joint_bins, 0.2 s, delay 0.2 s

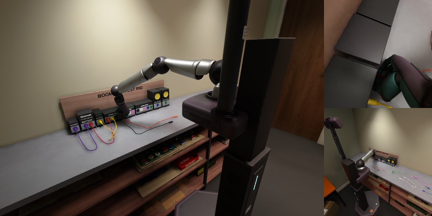R joints -14 87 40 40 116 -63 -25, 702 272 32, 32 41 -85, -11 -88 -46, 0, tips 14 37 105, 18 57 108, 7 45 63, -10 43 56, -22 42 51. Torso joints 807. Base. Camera -315 594 515, 76 -53 -38, -58 -81 -3

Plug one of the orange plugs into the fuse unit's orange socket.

128 128 128 129 128 128 128 0 128 128 128 128 128 128 128 128 128 128 128 128 128 128 128 128 128 128 128
